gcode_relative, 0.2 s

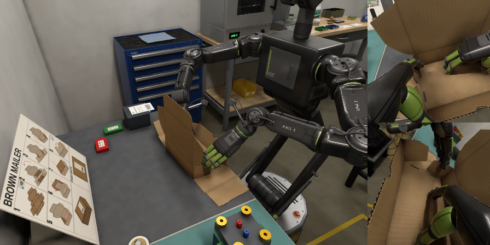R 532 -32 13, 3 5 -100, 32 95 6, 96, tips 15 -18 119, 24 106 124, 6 107 125, -10 40 66, -21 39 59. L 476 93 63, -5 -45 -89, -99 -13 11, 96, tips 15 33 110, 21 -126 111, 6 -126 112, -13 -129 107, -29 -121 88. Base. Camera 912 670 687, -38 -74 -56, -88 47 -3

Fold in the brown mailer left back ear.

T1 G91 G1 X-0.4 Y-0.2 Z0.2 A0.0 B0.0 C0.0 S93.9
T2 G91 G1 X2.7 Y2.5 Z-10.6 A0.8 B-5.5 C0.0 S96.0
T2 M100 (thumb) -0.1 -8.3 4.9
T2 M100 (index) 0.1 5.5 3.1
T2 M100 (middle) 2.5 1.2 0.6
T2 M100 (ring) -1.0 -0.1 0.3
T2 M100 (little) 0.4 1.6 1.5
